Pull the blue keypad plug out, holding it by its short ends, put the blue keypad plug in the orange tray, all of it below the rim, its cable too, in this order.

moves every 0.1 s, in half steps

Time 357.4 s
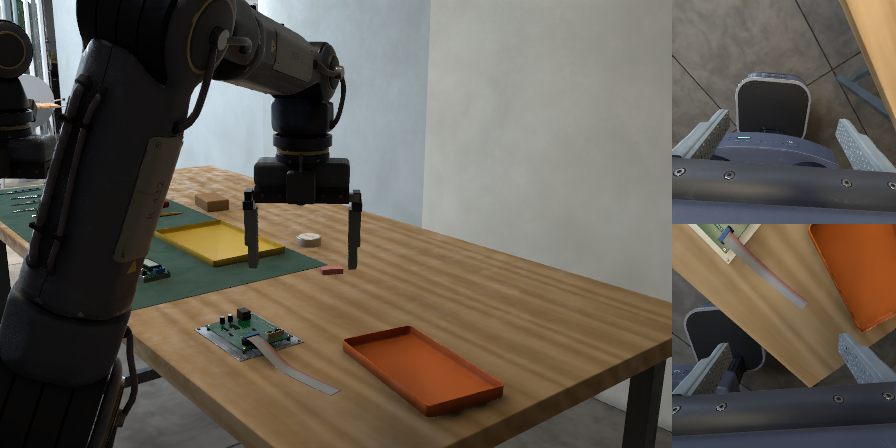C514 R490568464500600500600500499110e467495391 L399562471500600500600500499110e345493416

R499498499500500500460 L499498499
R490510510500494500460
R479528530500482500460
R468544547500472500500 L497500497
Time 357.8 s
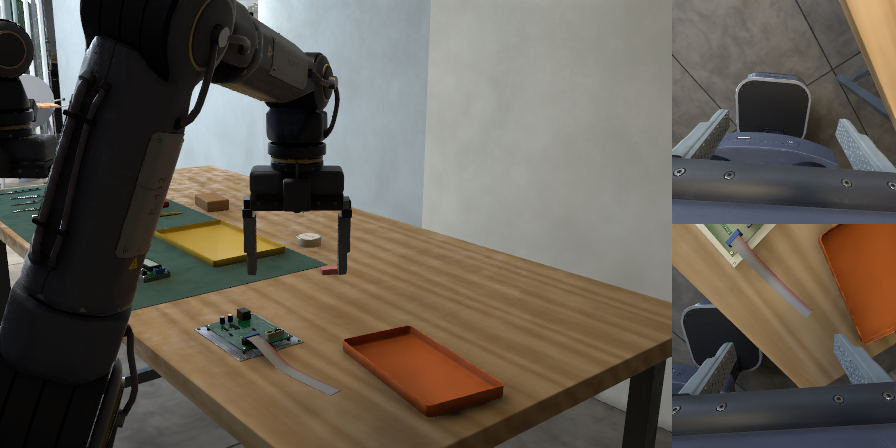C514 R487572469500600500600500508093e466495394 L399562471500600500600500499110e345493416

R461552557501468499460
R457554564501464499460
R457552564500464500468
R457554567501464501500
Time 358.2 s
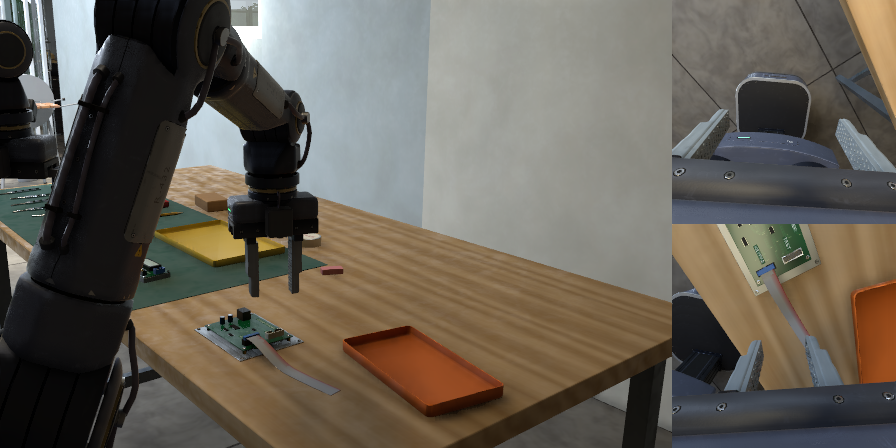C514 R478584483500600499594500533040e463496410 L399562471500600500600500499110e345493416

R458552565503466500500
R461554557501466499500
R465554550500468500500
R476550535501474501500
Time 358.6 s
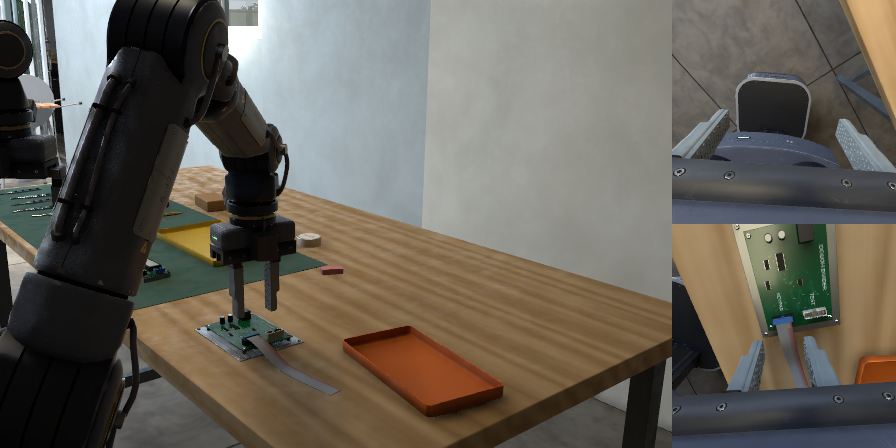C514 R471596495500600499583501555040e461500425 L399562471500600500600500499110e345493415

R486544520503480500500
R493530507501488499500
hold
hold
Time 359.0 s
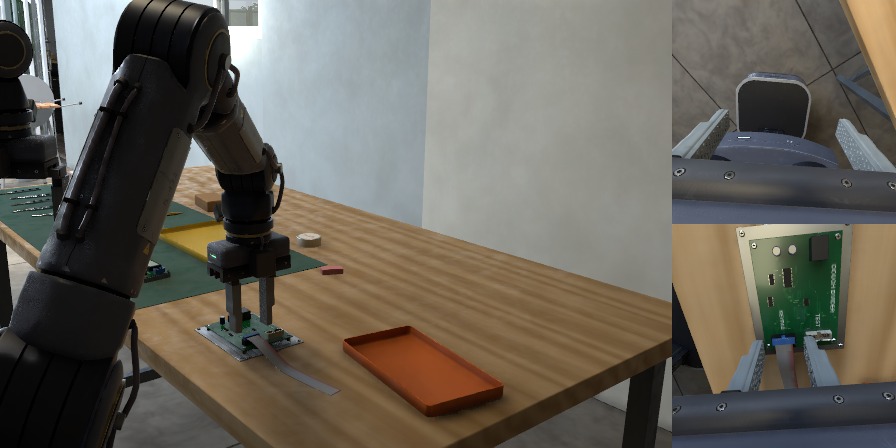C514 R470602497500600500579500561040e461502430 L399562471500600500600500499110e345493415

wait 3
R497496497
hold
hold
R499500496
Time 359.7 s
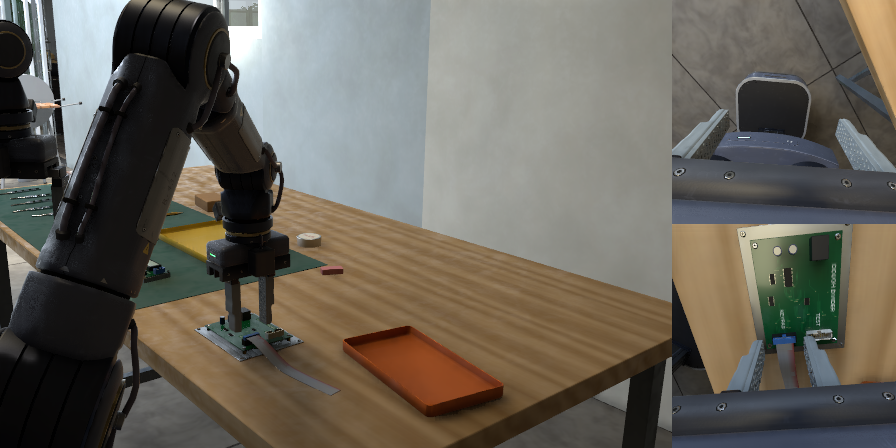C514 R469601497500600500579500561040e460502430 L399562471500600500600500499110e345493416

R500510497501498501500
R500518497
R500518497500498500500
R499512499
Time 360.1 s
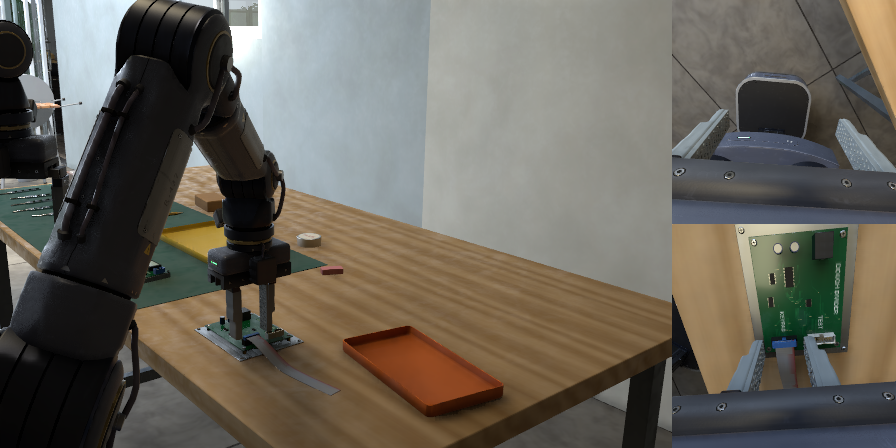C514 R470604496500600500578500562040e461503431 L399562471500600500600500499110e345493416

R499504499
hold
R499498499500500500460
R499498499
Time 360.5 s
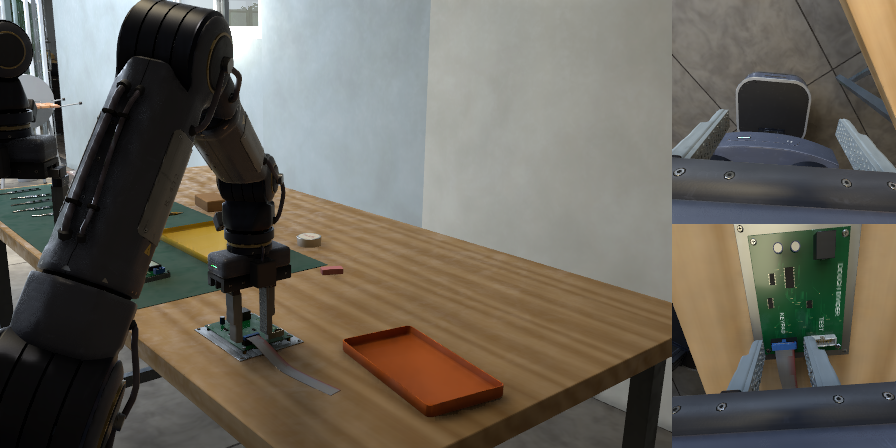C514 R470605497500600500578500562039e461503431 L399562471500600500600500499110e345493415

hold
hold
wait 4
R497494497
R497488497
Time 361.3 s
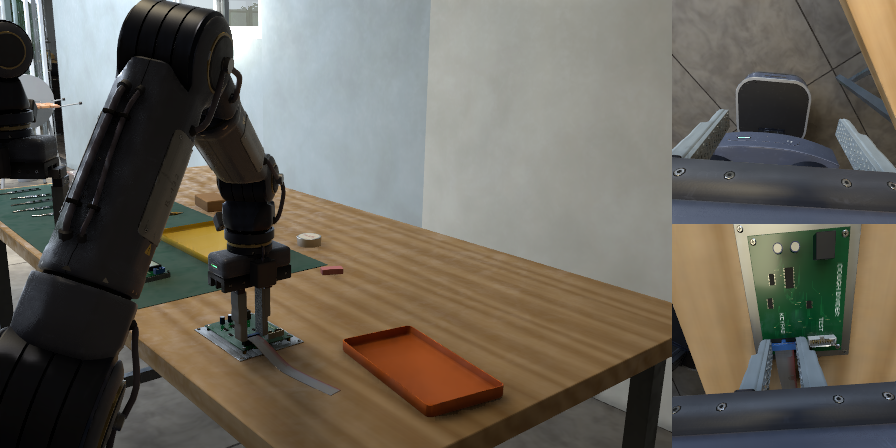C514 R470605497500600500578500562024e461503431 L399562471500600500600500499110e345493415

R497482497
R497474497
R497466497
R499462499
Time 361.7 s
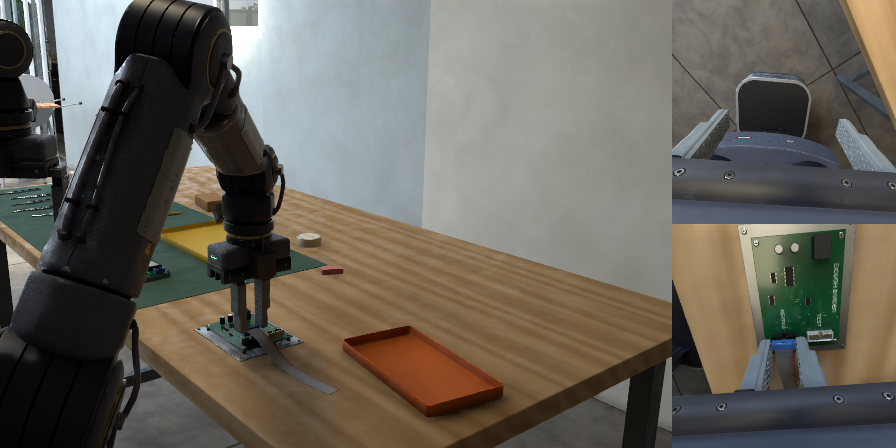C514 R470601496500600500578500562024e461502430 L399562471500600500600500499110e345493415

R499480499
hold
hold
R499498499
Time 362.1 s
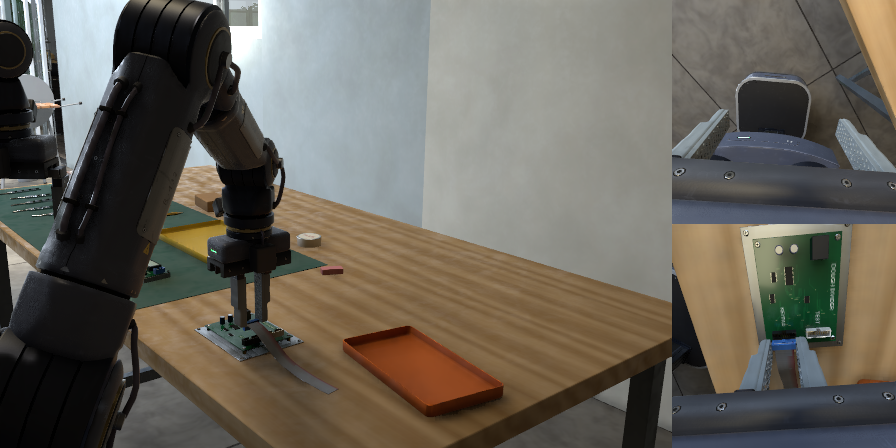C514 R470600496500600500578500562024e461502429 L399562471500600500600500499110e345493415

R499492499
R499466499
R499436499
R500410497
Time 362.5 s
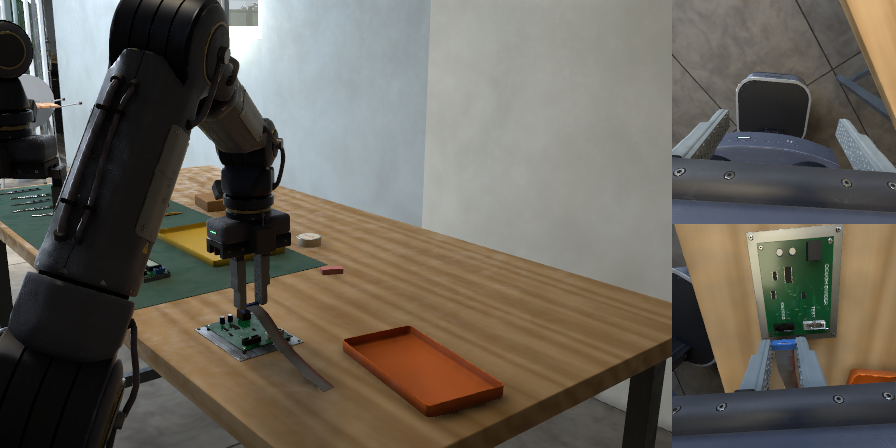C514 R470591497500600500578500562024e461500426 L399562471500600500600500499110e345493416

R506396497
R531404497500502500500
R561428495499504499500
R588456497499506499500
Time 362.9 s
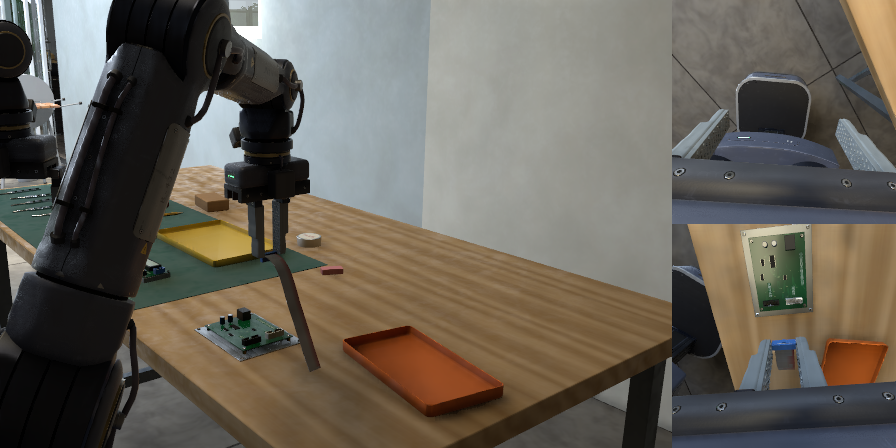C514 R479573496500600500579500561024e462499421 L399562471500600500600500499110e345493416

R602482497500506500500
R609496495500508500500
R607500494501508499500
R603512495501506499500
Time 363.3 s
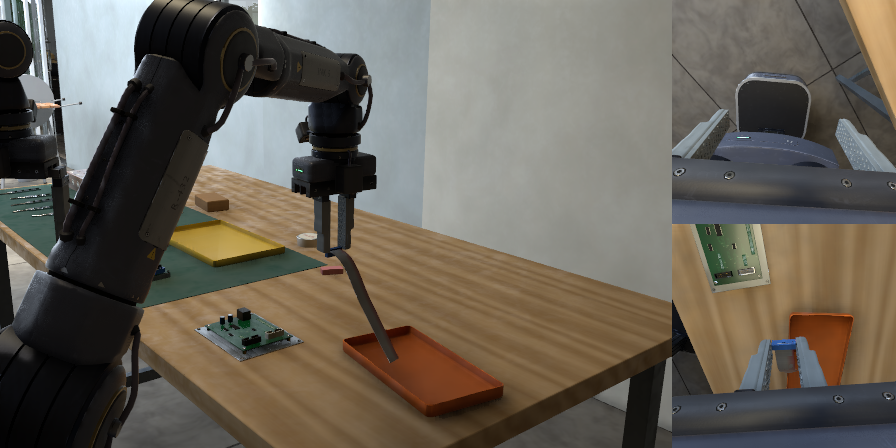C514 R502572496500600500583500556024e467502425 L399562471500600500600500499110e345493415

R593530494501506499500
R569562495
R537586497
R514594497
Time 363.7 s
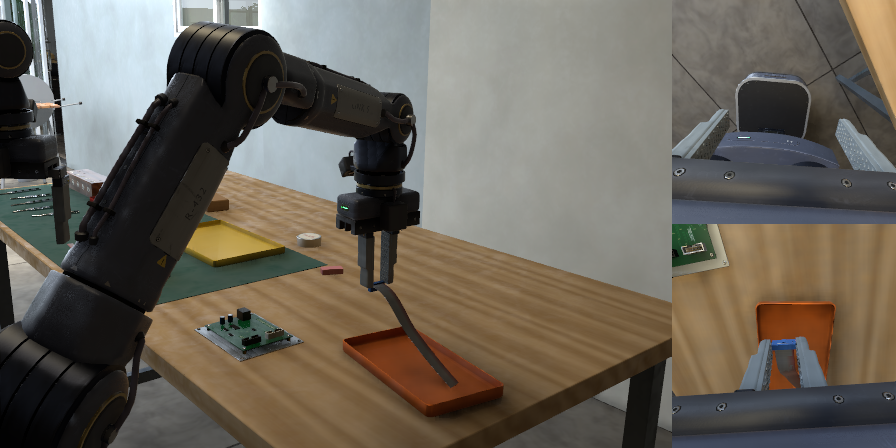C514 R515587495500600500584500554024e473508431 L399562471500600500600500499110e345493415

R503586497e504518527
R499570499
R497554500
R496530499
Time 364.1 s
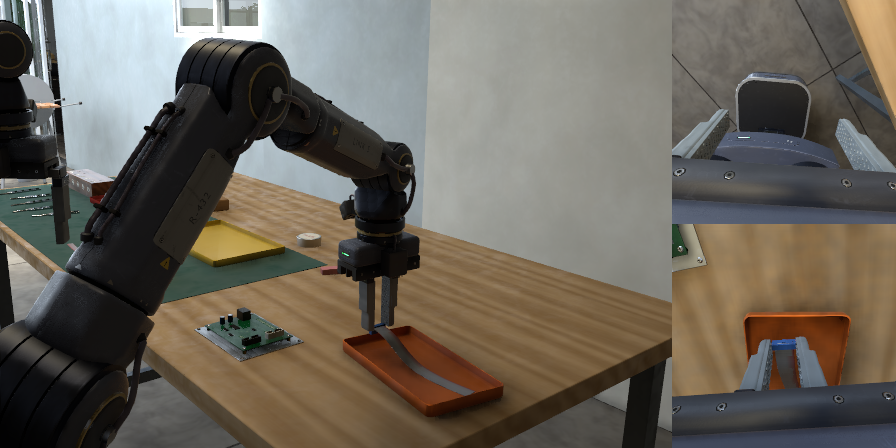C514 R515601495500600500584500555024e474511435 L399562471500600500600500499110e345493415

R497508497
hold
hold
R499512499
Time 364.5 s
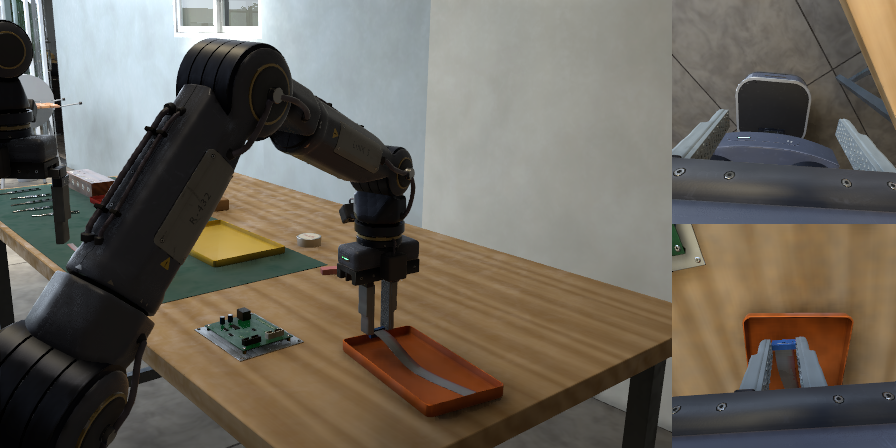C514 R515602495500600501584499555024e474512435 L399562471500600500600500499110e345493415

R499524499497502500500
R499524499
R497514500500500500500
R499506499
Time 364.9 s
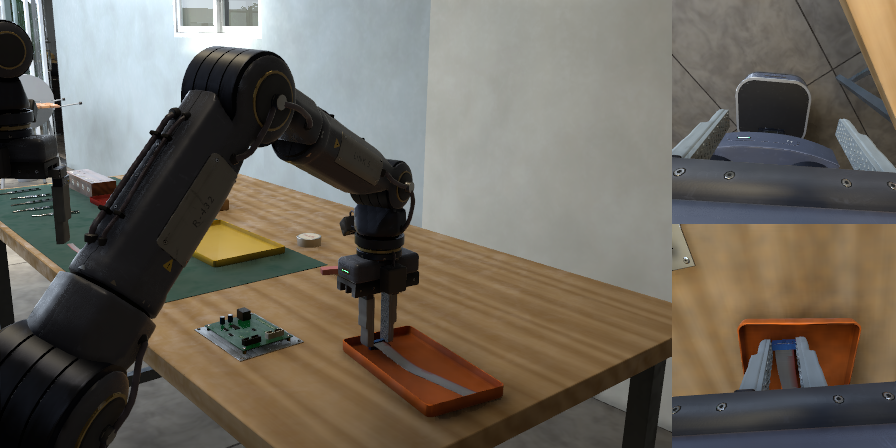C514 R515607495500600500584500554024e475514438 L399562471500600500600500499110e345493415

hold
R499498499
hold
R497498497500500500514
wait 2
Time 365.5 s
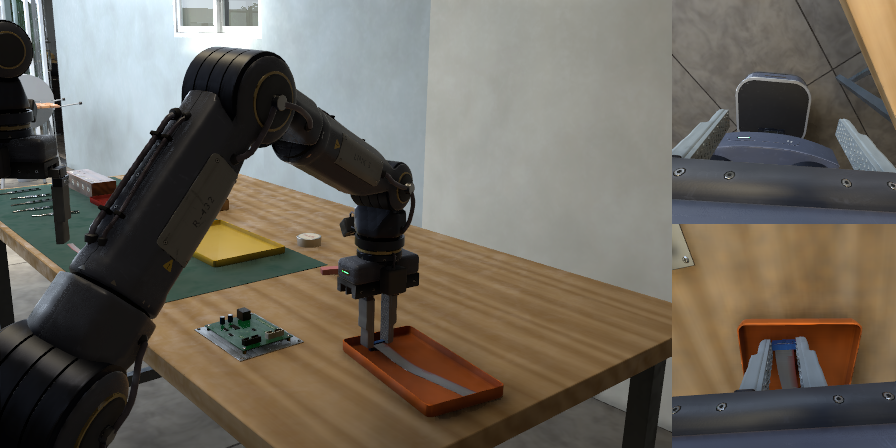C514 R515607495500600499584501554030e475514438 L399562471500600500600500499110e345493415

hold
hold
hold
R499494499
R499478499
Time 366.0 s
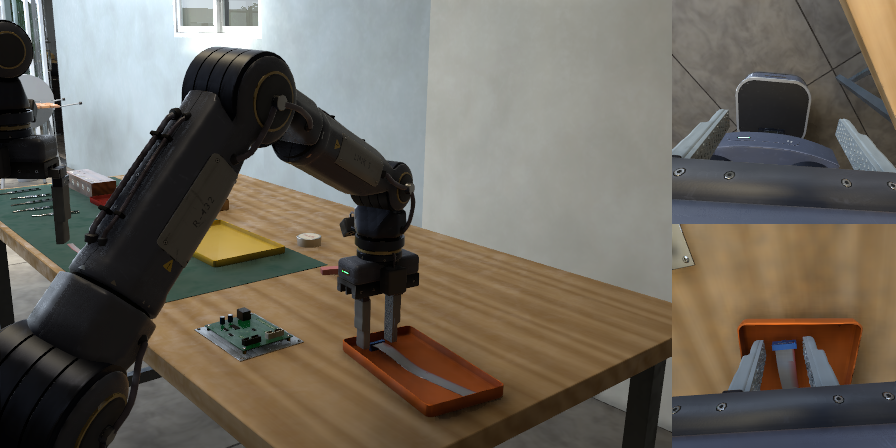C514 R515607495500600499584501554038e475514438 L399562471500600500600500499110e345493415

R497456500
R497430500
R499414499
R500414497
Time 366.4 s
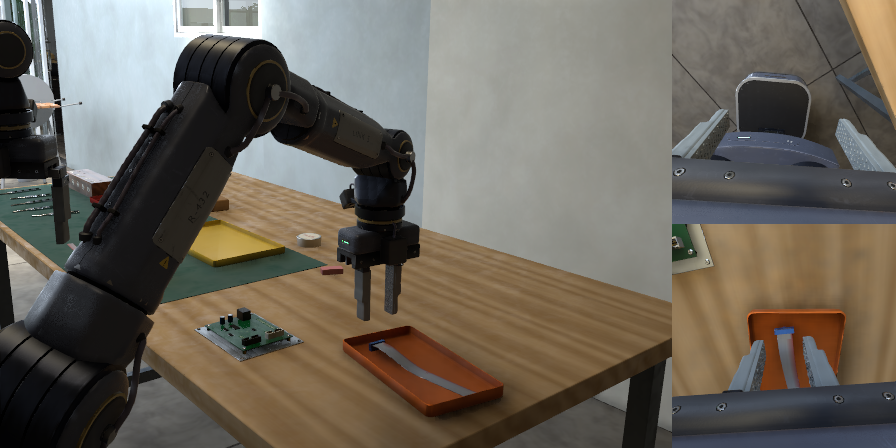C514 R515594496500600500584500554038e473510434 L399562471500600500600500499110e345493415

R497430497
R497458497
hold
R499498499
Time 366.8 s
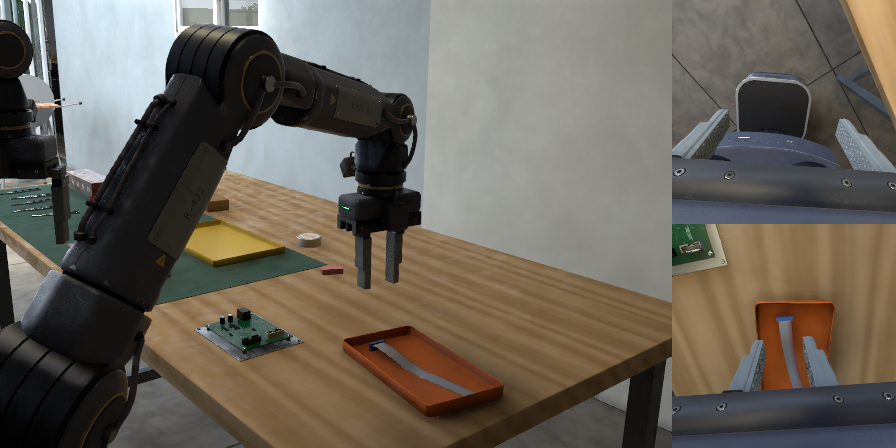C514 R515584495500600500584500554038e473508432 L399562471500600500600500499110e345493415

hold
hold
hold
hold
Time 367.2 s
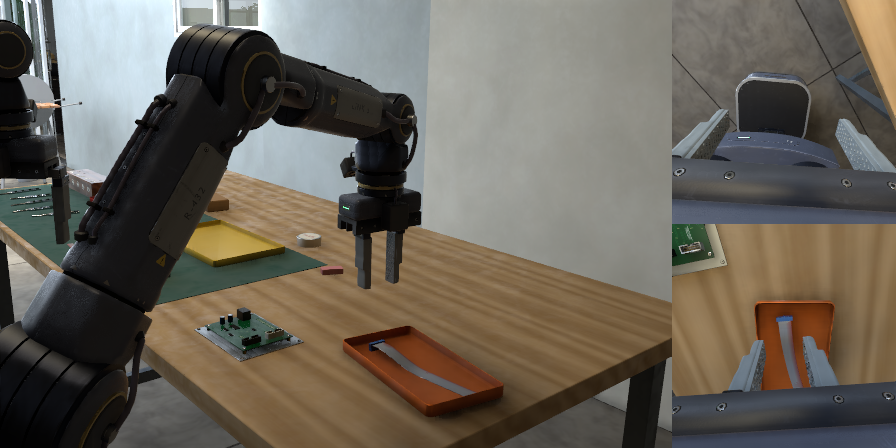C514 R515584495500600499584501554038e473508432 L399562471500600500600500499110e345493415

hold
hold
hold
hold
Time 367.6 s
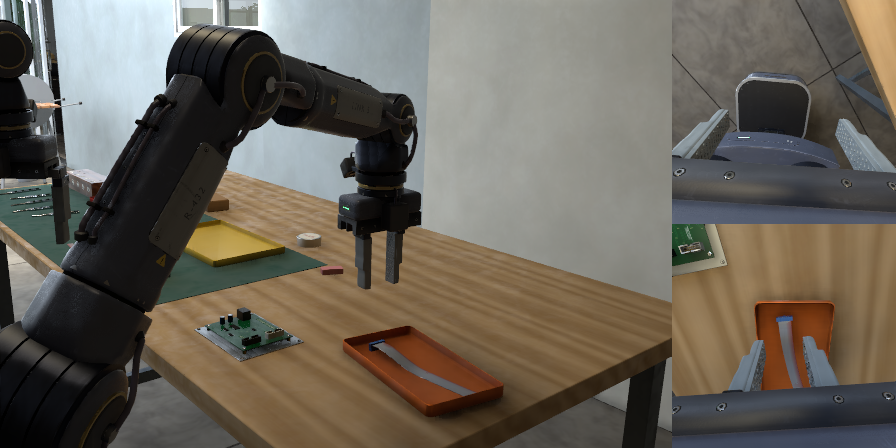C514 R515584495500600499584501554038e473508432 L399562471500600500600500499110e345493415

done
